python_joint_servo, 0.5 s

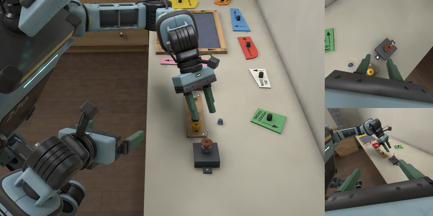R joints 75 44 -7 114 -66 84 -33, 465 -194 270, 9 93 -36, 100 -7 6, 110. L joints 112 42 -73 107 -107 75 26, 584 136 113, 39 -30 -87, -60 -80 1, 47. Torso joints 337. Base. Camera 810 -883 884, -26 77 -59, 95 32 -1
right.servo_j([1.312, 0.770, -0.127, 1.983, -1.151, 1.463, -0.573])
right.gripper.move(0.110)
left.servo_j([1.960, 0.734, -1.278, 1.862, -1.861, 1.309, 0.461])
left.gripper.move(0.047)
torso.move(0.337)
base.move(0.000, 0.000, 0.000)

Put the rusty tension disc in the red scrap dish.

right.servo_j([1.311, 0.770, -0.126, 1.984, -1.150, 1.462, -0.573])
left.servo_j([1.940, 0.542, -1.313, 1.696, -1.935, 1.278, 0.464])
